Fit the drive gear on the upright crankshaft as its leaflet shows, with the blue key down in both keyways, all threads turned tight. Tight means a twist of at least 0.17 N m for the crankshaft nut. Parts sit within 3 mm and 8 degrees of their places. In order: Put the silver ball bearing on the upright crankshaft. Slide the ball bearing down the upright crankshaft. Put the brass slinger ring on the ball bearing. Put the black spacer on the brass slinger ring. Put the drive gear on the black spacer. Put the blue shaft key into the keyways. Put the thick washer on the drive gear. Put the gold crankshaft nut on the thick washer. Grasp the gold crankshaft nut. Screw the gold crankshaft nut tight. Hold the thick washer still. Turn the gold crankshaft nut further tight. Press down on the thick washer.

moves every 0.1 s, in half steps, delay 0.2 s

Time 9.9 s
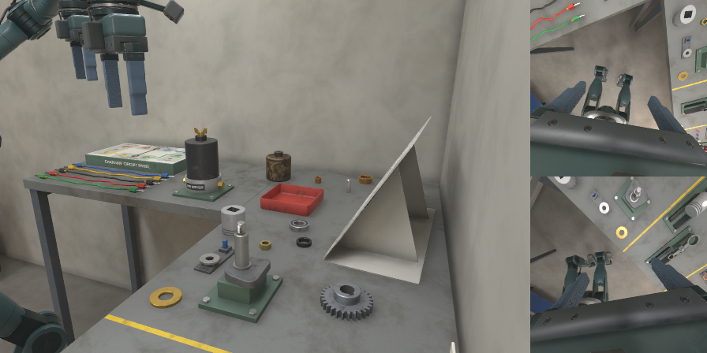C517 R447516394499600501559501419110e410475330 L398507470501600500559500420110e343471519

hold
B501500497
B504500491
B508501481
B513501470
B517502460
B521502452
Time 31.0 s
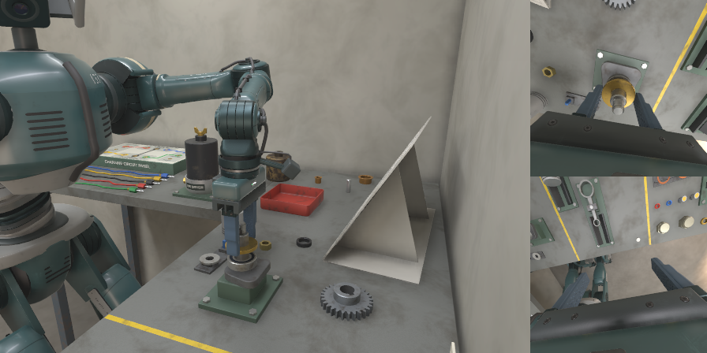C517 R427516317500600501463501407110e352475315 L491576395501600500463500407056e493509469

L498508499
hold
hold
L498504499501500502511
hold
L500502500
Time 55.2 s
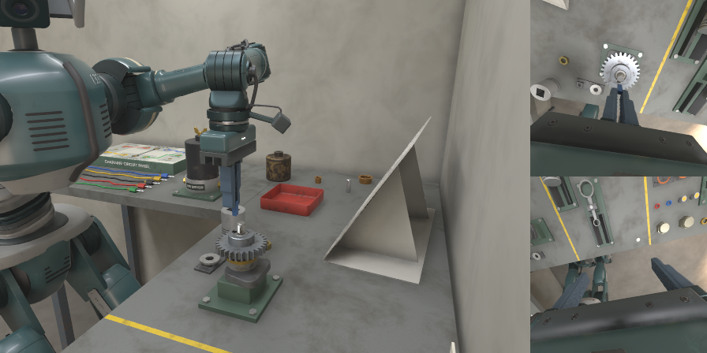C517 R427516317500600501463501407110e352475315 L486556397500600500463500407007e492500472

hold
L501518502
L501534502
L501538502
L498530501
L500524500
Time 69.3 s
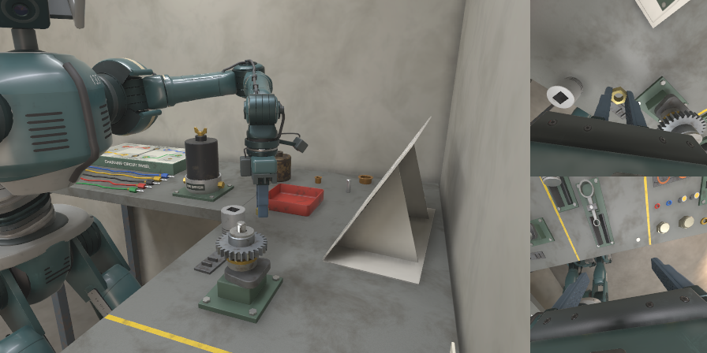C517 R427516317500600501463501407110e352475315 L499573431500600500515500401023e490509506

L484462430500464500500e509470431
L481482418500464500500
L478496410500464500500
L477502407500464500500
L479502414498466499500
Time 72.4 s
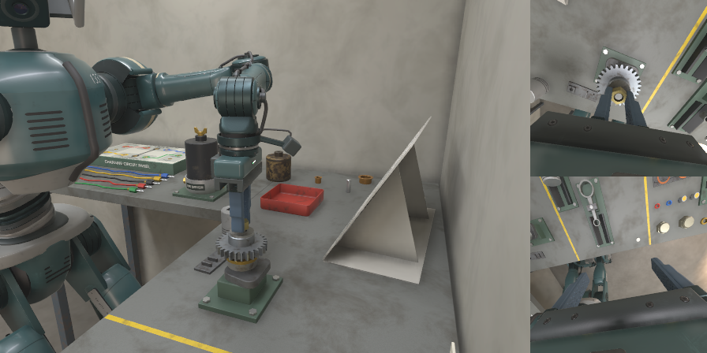C517 R427516317500600501463501407110e352475315 L491566395500600500466500406023e493506470

L500504500499614502500e501506504
L500504500499612502500
L500504500501614502500
L500504500501614502500
L500504500499614502500e501506504
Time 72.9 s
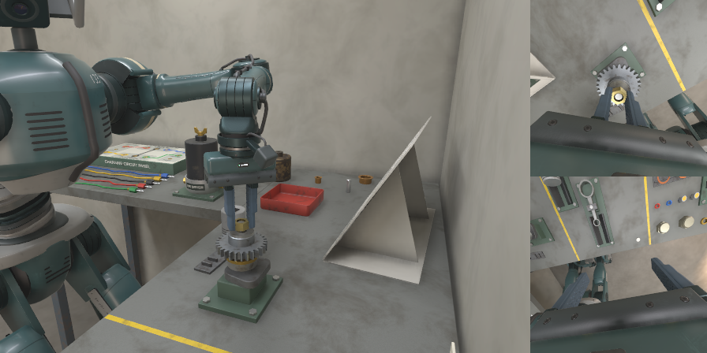C517 R427516317500600501463501407110e352475315 L491566395500600500402500479023e493508470

L500504500499612502500
L500504500501614502500
L500504500501614502500
L500504500499614502500e501504502
L500504500499614502500
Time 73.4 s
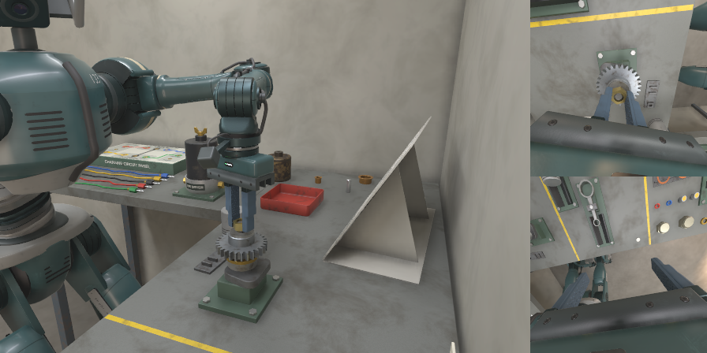C517 R427516317500600501463501407110e352475315 L491566395501600500430500572023e494510470

L500504500501614502500
L500504500501614502500
L500504500499614502500e501504502
L500504500499614502500
L500504500501612502500
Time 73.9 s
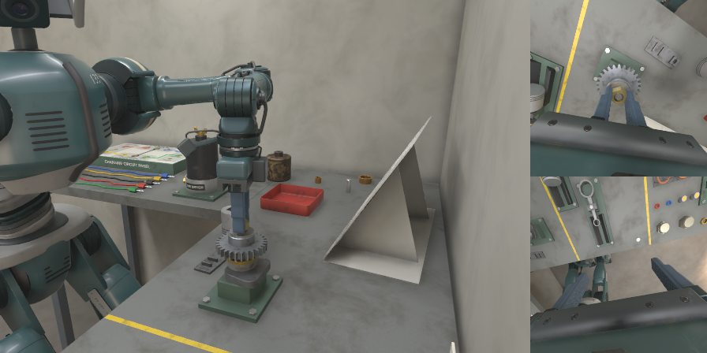C517 R427516317500600501463501407110e352475315 L491566395501600500524500597023e494512470

L500504500501614502500
L500504500499606502500
L500504500501568502500e500500500
L500504500501528502500
hold
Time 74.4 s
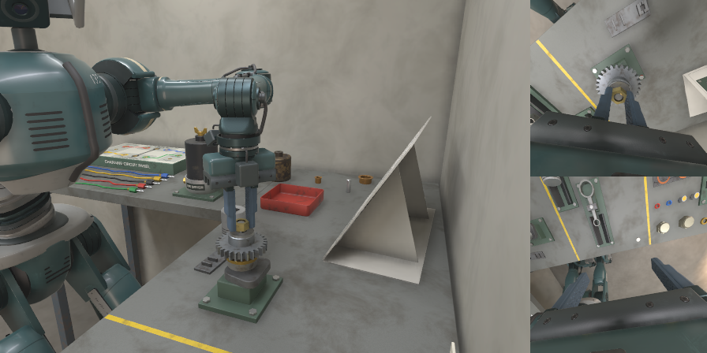C517 R427516317500600501463501407110e352475315 L491566395501600500595499533023e494514470

hold
L500504500501500502512
hold
hold
hold
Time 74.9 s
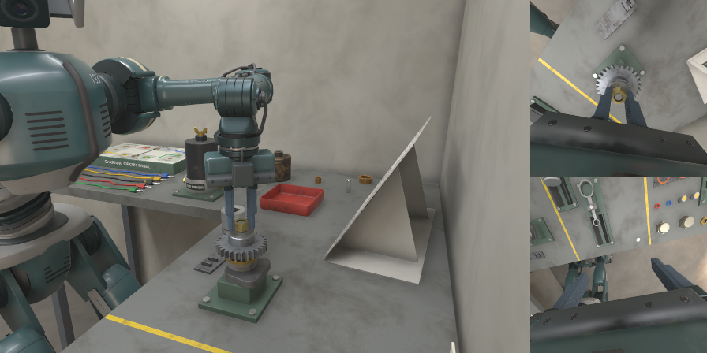C517 R427516317500600501463501407110e352475315 L491566395501600500598499521025e494513470

hold
hold
L500500500500494500500
L500500500500456500500
L500500500499414498500
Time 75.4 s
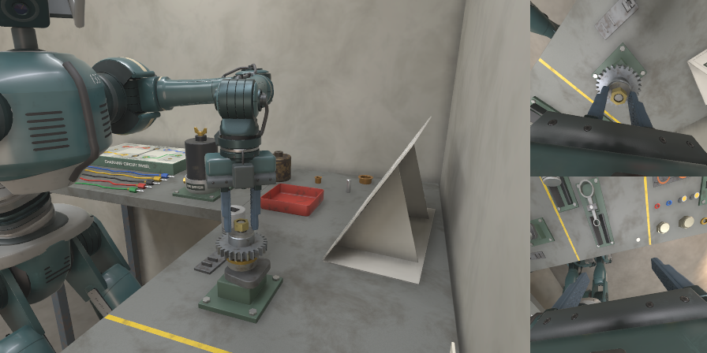C517 R427516317500600501463501407110e352475315 L491567395500600500598500521035e494513470

L500500500502392499500
L500500500502390499500e499494498
L500500500500390500500
L500500500499388498500e499488504
L500500500500388500500
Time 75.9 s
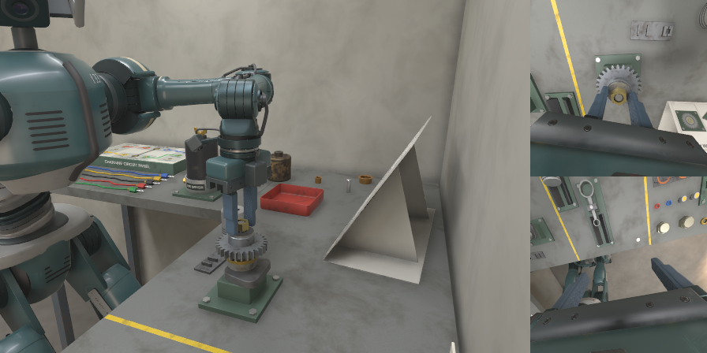C517 R427516317500600501463501407110e352475315 L491566395500600500553500585035e494513470

L500500500502388499500
L500500500502388499500
L500500500502388499500e499492498
L500500500500388500500
L500500500500388500500
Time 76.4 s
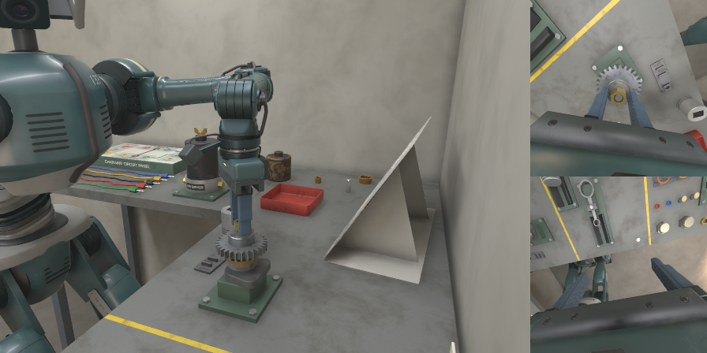C517 R427516317500600501463501407110e352475315 L490567395500600500456500590035e494512470

L500502500500388500500e499494498
L500500500500388500500
L500498500500388500500
L500500500502390499500e499490502
L500500500502390499500
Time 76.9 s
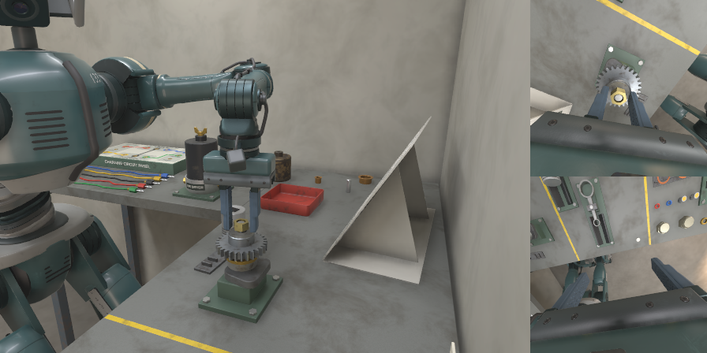C517 R427516317500600501463501407110e352474315 L490567395500600500401500511035e494510470

L500500500500388500500
L500500500500388500500e499488502
L500500500500388500500
L500500500502388499500
L500500500502388499500
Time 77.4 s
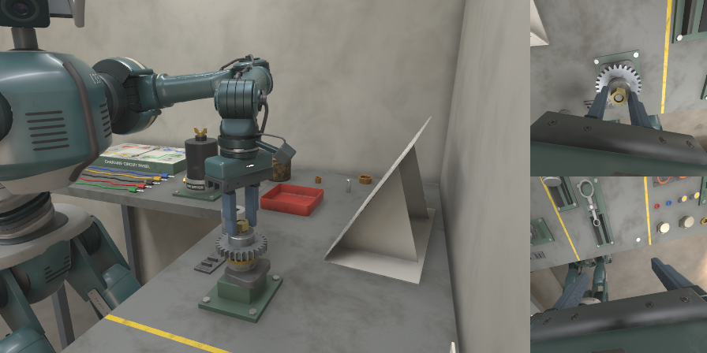C517 R427516317500600501463501407110e352475315 L491567395500600500438500422035e493508470

L500500500500390500500e498488501
L500500500500388500500
L500500500500388500500
L500500500500396500500e498488499
L500500500500434500500
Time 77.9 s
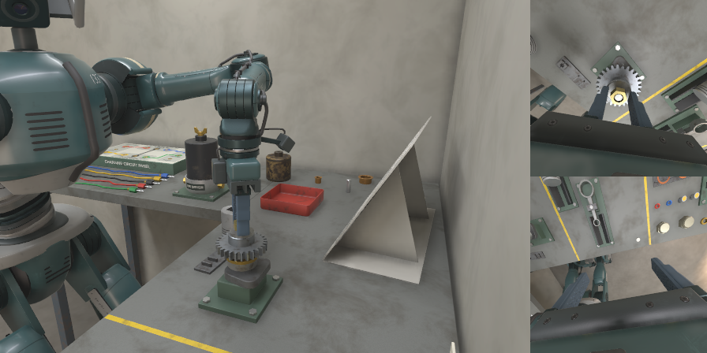C517 R427516317500600501463501407110e352475315 L491566395500600500533500406035e493505470

L500500500500474500500
hold
hold
L500500500500500500465
hold
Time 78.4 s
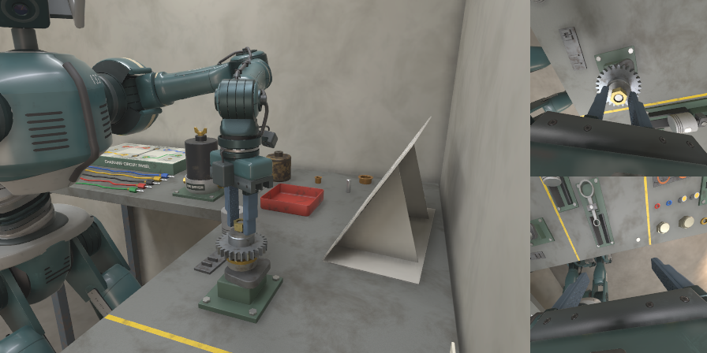C517 R427516317500600501463501407110e352475315 L491567395500600500567500426035e492504470

hold
hold
L500500500500508500500
L500500500500546500500
L500500500500586500500
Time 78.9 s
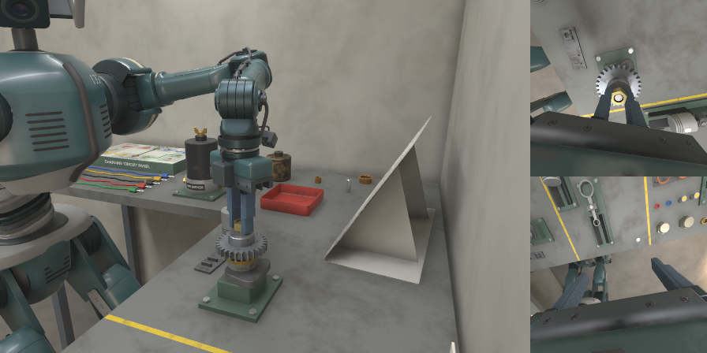C517 R427516317500600501463501407110e352475315 L491567395500600500567500425023e492504470

L500500500500606500500e502508499
L500500500498610501500
L500500500498612501500
L500500500498612501500
L500500500498612501500e501504502
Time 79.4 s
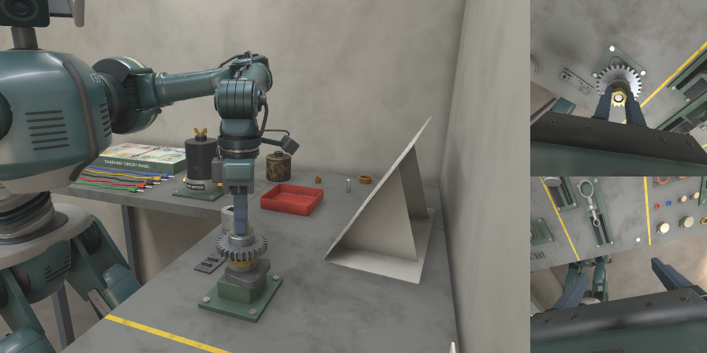C517 R427516317500600501463501407110e352475315 L491567395500600500493500400023e493506470

L500500500499612502500
L500500500499612502500
L500500500499612502500
L500500500499612502500e501506504
L500500500499612502500
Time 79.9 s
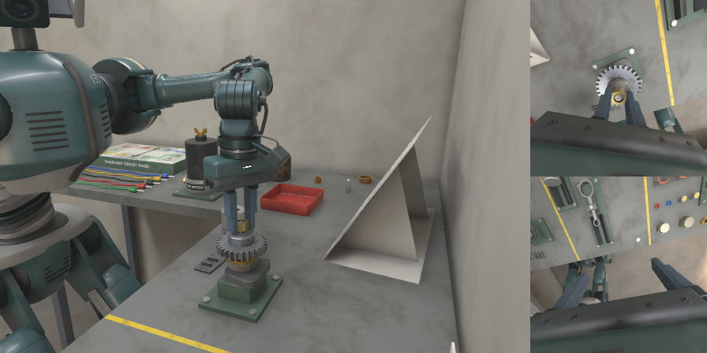C517 R427516317500600501463501407110e352475315 L491567395500600500412500453023e493509470

L500500500499612502500
L500500500499612502500e501506504
L500500500499612502500
L500500500499612502500
L500500500499612502500
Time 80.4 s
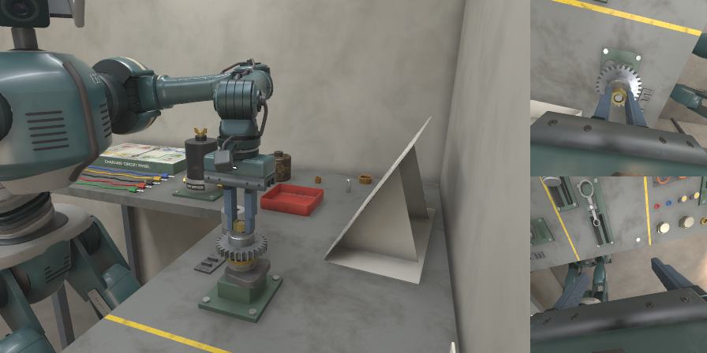C517 R427516317500600501463501407110e352475315 L491567395500600500413500550023e493510470

L500500500499612502500e500500500
L500500500500610500500
L500500500500612500500
L500500500499612502500
L500500500498612501500
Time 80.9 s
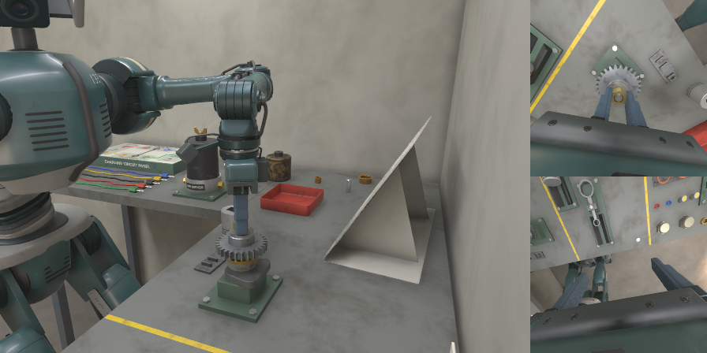C517 R427516317500600501463501407110e352475315 L491567395501600500495500600023e494511470

L500500500498612501500e501502502
L500500500501612502500
L500500500499612502500
L500500500499604502500
L500500500500566500500
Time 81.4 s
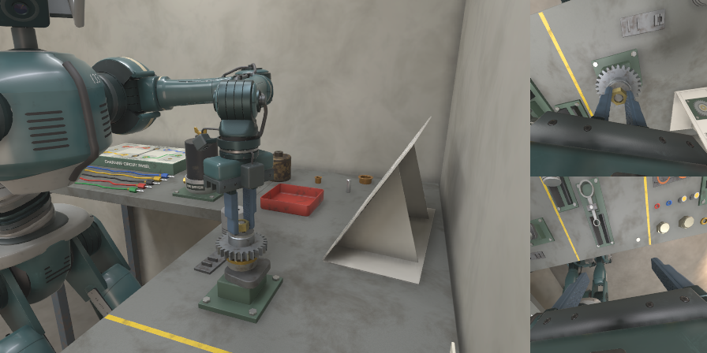C517 R427516317500600501463501407110e352475315 L491567395501600500582499557023e494513470

L500500500500526500500e500496500
hold
hold
L500500500500500500512
hold
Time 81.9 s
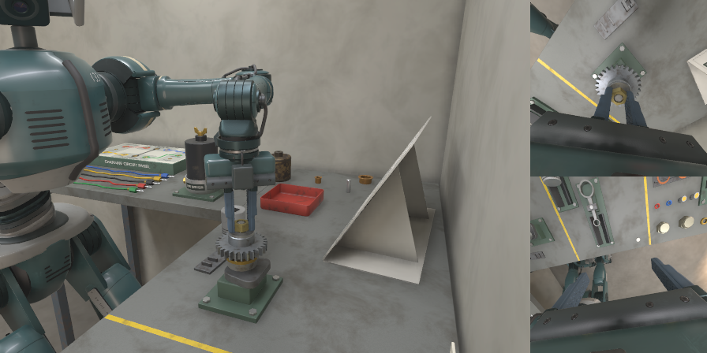C517 R427516317500600501463501407110e352474315 L491567395501600500598499521023e494514470

hold
hold
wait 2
L500500500500492500500
L500500500500456500500
L500500500500416500500e499496498
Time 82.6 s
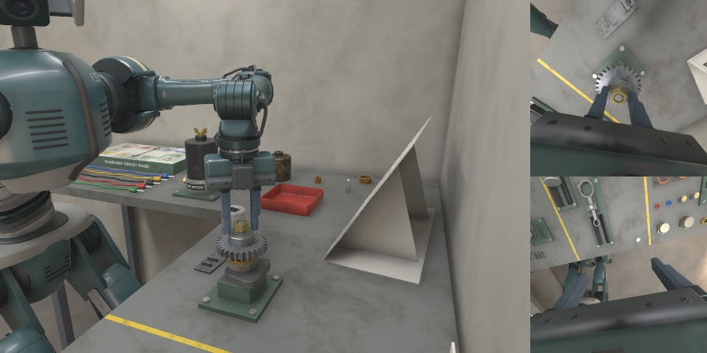C517 R427516317500600501463501407110e352474315 L491567395501600500598499521035e494514470

L500500500500394500500
L500498500500388500500
L500498500500388500500e499494498
L500500500500388500500
L500500500500388500500
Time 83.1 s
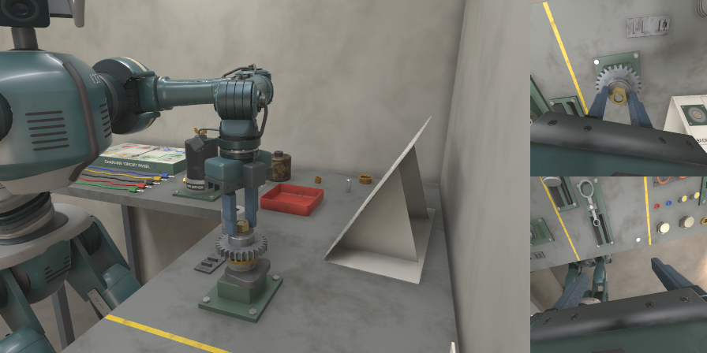C517 R427516317500600501463501407110e352475315 L491567395500600500561500579035e494513470

L500500500500388500500e499492498
L500502500502388499500
L500500500502388499500
L500500500500388500500e499494498
L500500500500390500500
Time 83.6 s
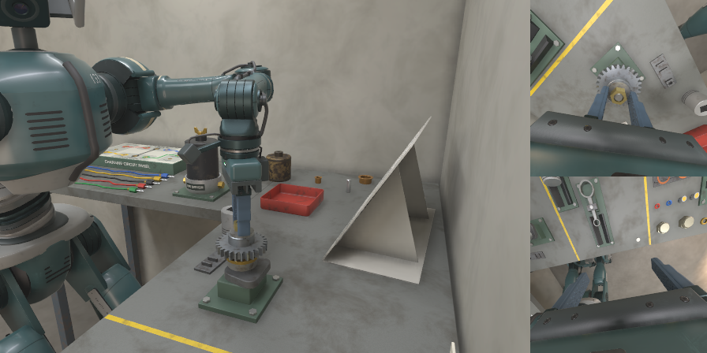C517 R427516317500600501463501407110e352475315 L491567395500600500465500594035e494512470

L500500500500388500500
L500500500500388500500e499492496
L500500500502388499500
L498500501502388499500
L500500500500388500500e499488502
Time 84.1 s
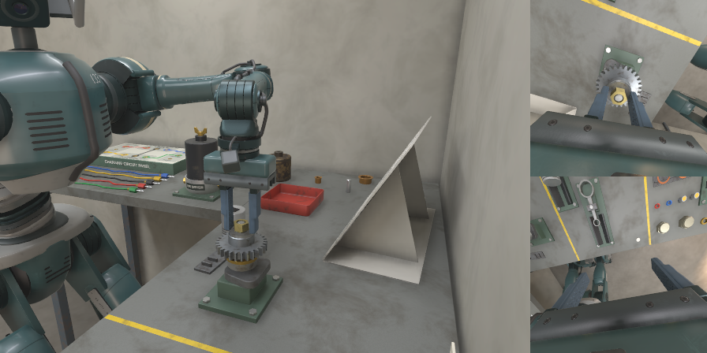C517 R427516317500600501463501407110e352475315 L491567395500600500402500521035e494510470

L502500499500390500500
L500498500500388500500
L500500500500388500500
L500500500500388500500e499488502
L500500500502388499500
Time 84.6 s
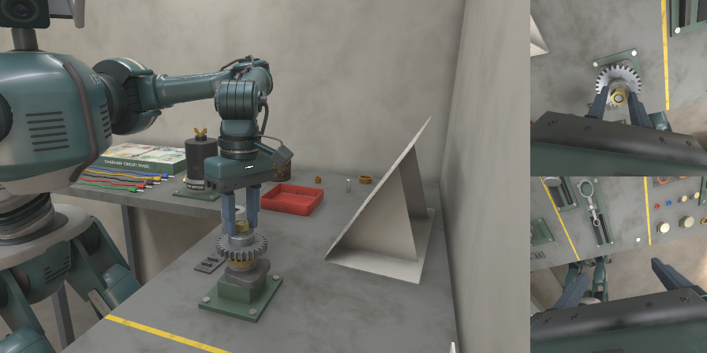C517 R427516317500600501463501407110e352475315 L491567395500600500430500429035e493508470

L500500500502390499500
L500500500500388500500
L500500500500388500500e498488501
L500500500500396500500
L500500500500434500500
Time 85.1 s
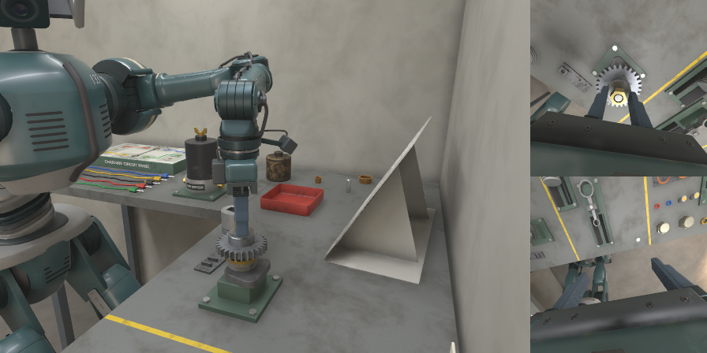C517 R427516317500600501463501407110e352475315 L491567395500600500523500403035e493506470

L500500500500474500500
hold
hold
L500500500500500500465
hold
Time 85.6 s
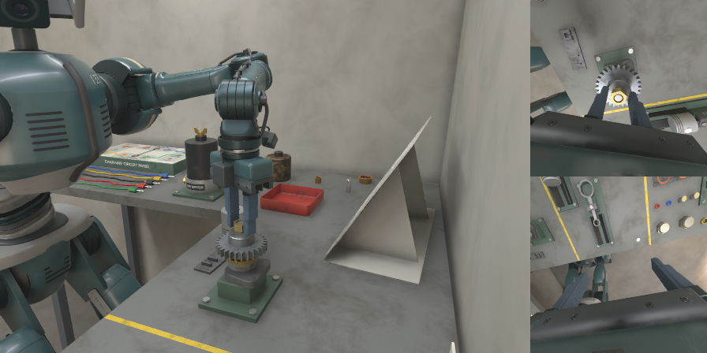C517 R427516317500600501463501407110e352475315 L491567395500600500567500426035e493505470

hold
hold
L500500500500508500500
L500500500500546500500
L500500500500586500500e501508498
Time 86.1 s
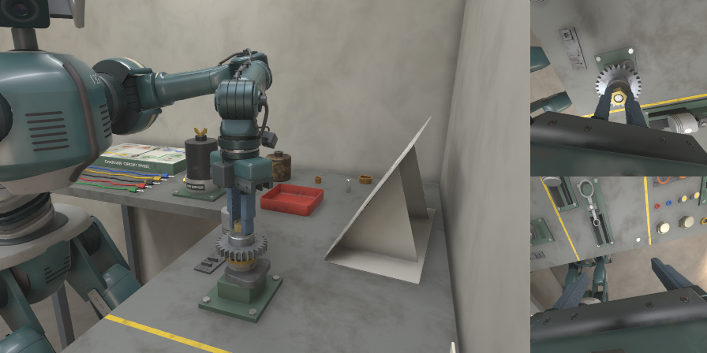C517 R427516317500600501463501407110e352475315 L491567395500600500567500426023e493505470

L500500500498608501500
L500500500498610501500e502508499
L500500500498612501500
L500500500498612501500
L500500500498612501500e501506502
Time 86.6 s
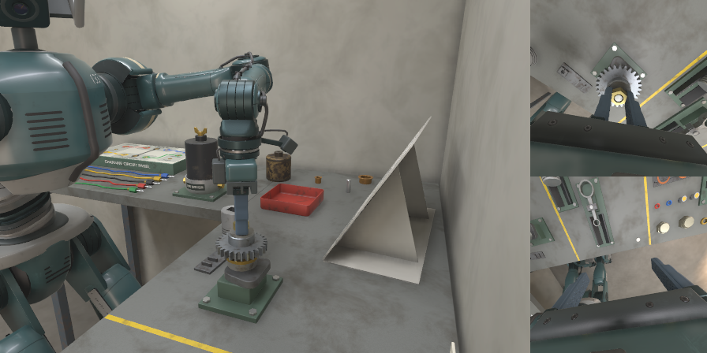C517 R427516317500600501463501407110e352475315 L491567395500600500502500400023e493507470

L500500500499612502500
L500500500499612502500
L500500500499612502500
L500500500499612502500e501504504
L500500500499612502500
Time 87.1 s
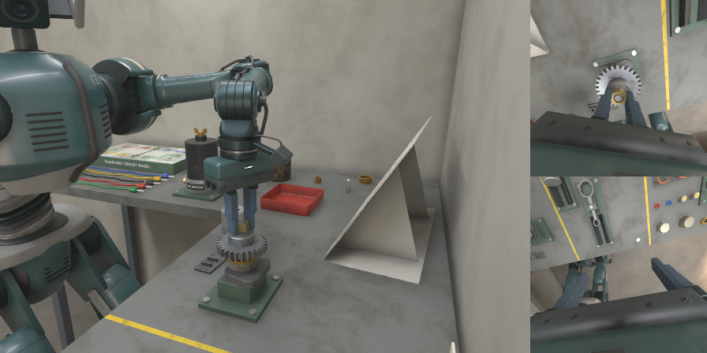C517 R427516317500600501463501407110e352475315 L491567395500600500417500445023e493509470

L500500500499612502500
L500500500499612502500
L500500500499612502500e501504502
L500500500499612502500
L500500500501610502500
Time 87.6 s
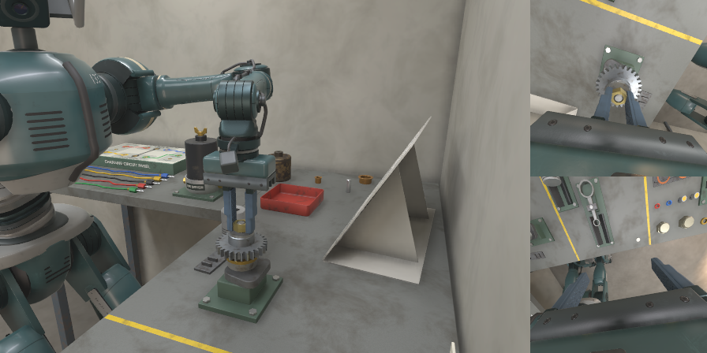C517 R427516317500600501463501407110e352475315 L491567395501600500409501541023e494511470

L500500500501612502500
L500500500501612502500e500502500
L500500500501612502500
L500500500501612502500
L500500500501612502500e501506502
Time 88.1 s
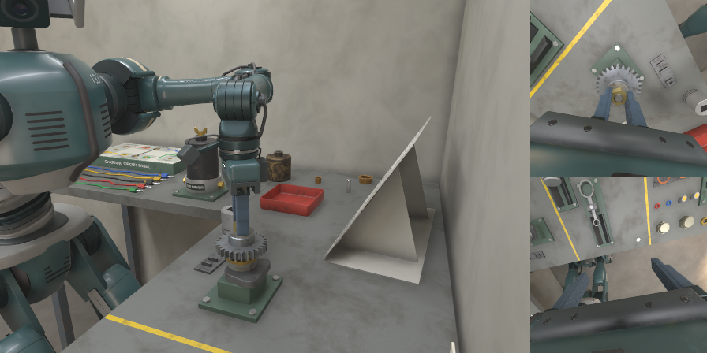C517 R427516317500600501463501407110e352475315 L490567395501600500486500599023e494512470

L500500500501612502500
L500500500501612502500
L502500499501612502500e500502500
L502500499501604502500
L502500499501566502500
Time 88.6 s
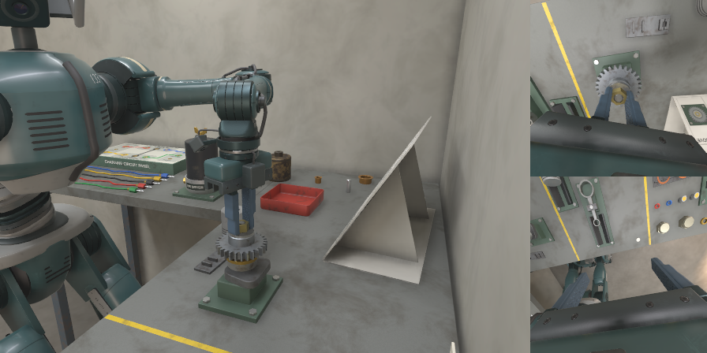C517 R427516317500600501463501407110e352475315 L491567395501600500576499565023e494514470

L500500500501526502500
hold
hold
L500500500500500500512
hold
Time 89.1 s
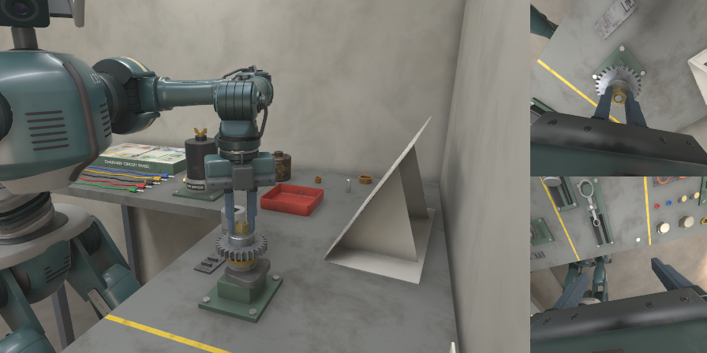C517 R427516317500600501463501407110e352475315 L491567395500600500598500520023e494514470

hold
L500500500
hold
hold
L500500500500492500500
L500500500500454500500
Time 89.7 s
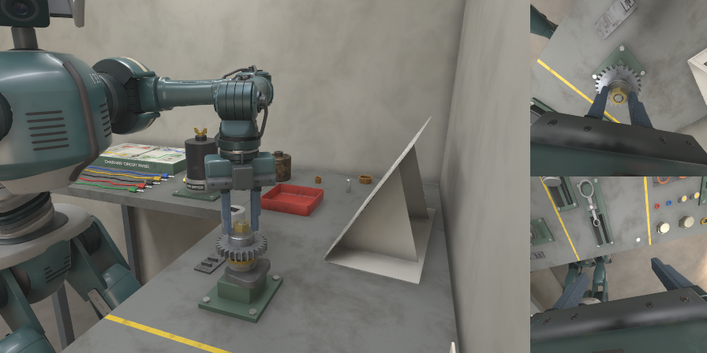C517 R427516317500600501463501407110e352475315 L491567395500600500598499520035e494514470

L500500500500414500500e499492498
L500500500500394500500
L500500500500390500500
L500500500500388500500
L500500500500388500500e499492498
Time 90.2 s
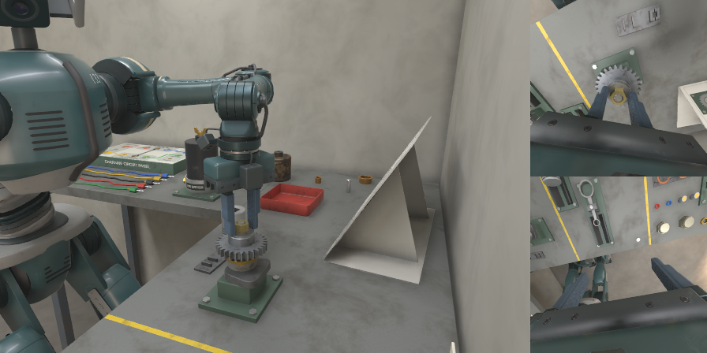C517 R427516317500600501463501407110e352475315 L491567395500600500576500565035e494513470

L500500500502388499500
L500500500502388499500
L500500500502388499500e499496498
L500500500500388500500
L500500500500390500500e499492498
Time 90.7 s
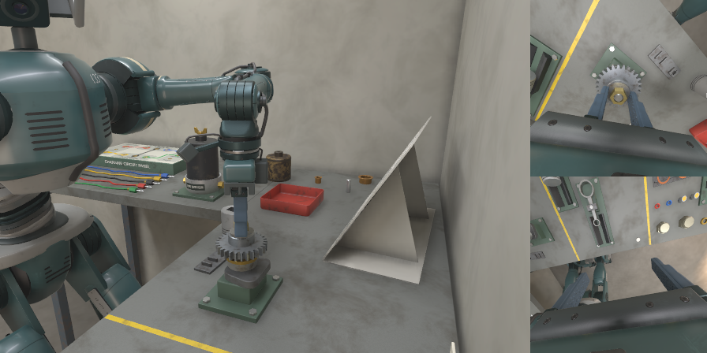C517 R427516317500600501463501407110e352475315 L491567395500600500485500599035e494513470

L500500500500390500500
L500500500502388499500
L500500500502388499500e499494496
L500500500500388500500
L500500500500388500500e499486502
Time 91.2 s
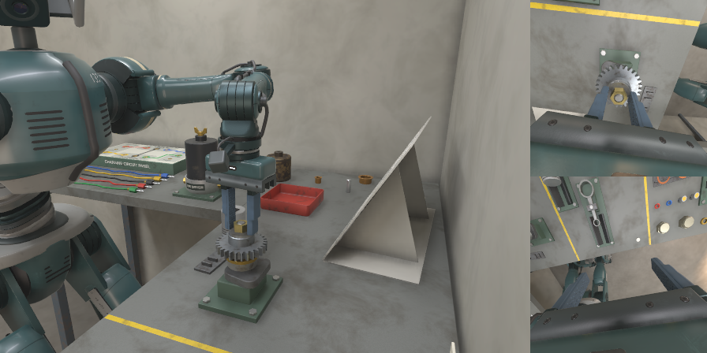C517 R427516317500600501463501407110e352475315 L491567395500600500409500541035e494511470

L500500500500388500500
L500500500502388499500
L498500501502388499500
L500500500500388500500e499490502
L500500500500388500500
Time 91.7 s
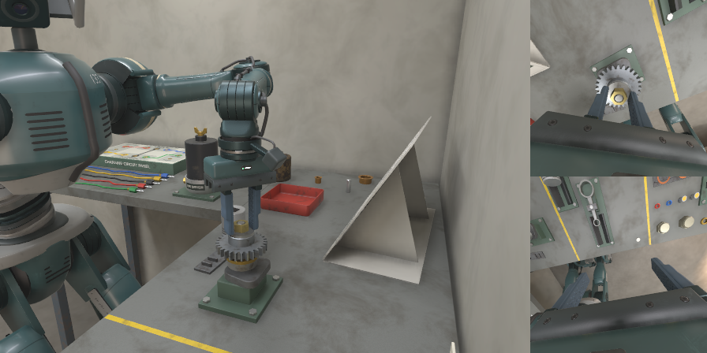C517 R427516317500600501463501407110e352475315 L491567395500600500417500444035e493509470

L500500500500390500500
L500500500502390499500
L500500500502388499500e498486501
L500500500500388500500
L500500500500396500500
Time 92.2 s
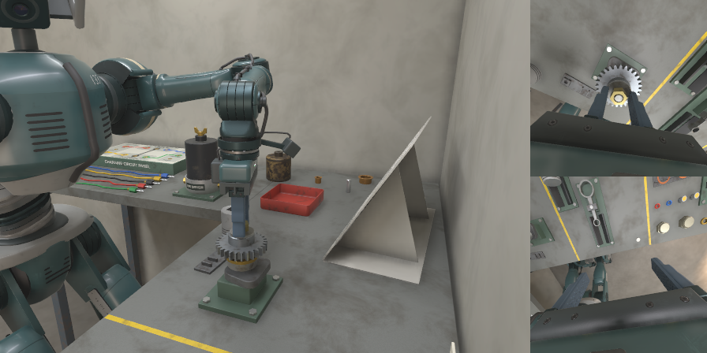C517 R427516317500600501463501407110e352475315 L491567395500600500502500400035e493507470

L500500500500432500500
hold
L500500500
hold
L500500500500500500465
